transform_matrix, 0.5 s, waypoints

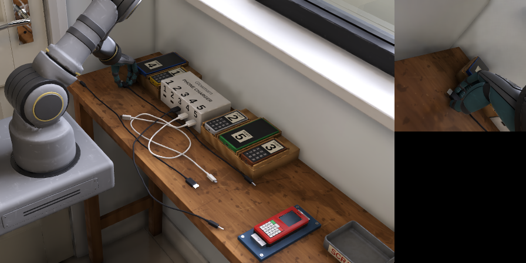R 420 284 812, 0 0 -100, 99 11 0, 16, tips 13 25 104, 18 56 106, 3 52 105. Base. Camera -267 -941 1689, 50 63 -60, 81 -59 5
matrix: -0.111 0.994 0.000 0.420 0.994 0.111 0.001 0.284 0.001 0.000 -1.000 0.812; gripper: 0.016; thumb: 0.013 0.025 0.104; index: 0.018 0.056 0.106; middle: 0.003 0.052 0.105
base: 0.000 0.000 0.000

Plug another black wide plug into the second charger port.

matrix: -0.109 0.994 -0.005 0.420 0.994 0.110 0.004 0.284 0.005 -0.004 -1.000 0.811; gripper: 0.000; thumb: 0.019 0.069 0.076; index: 0.017 0.024 0.089; middle: 0.004 0.035 0.096
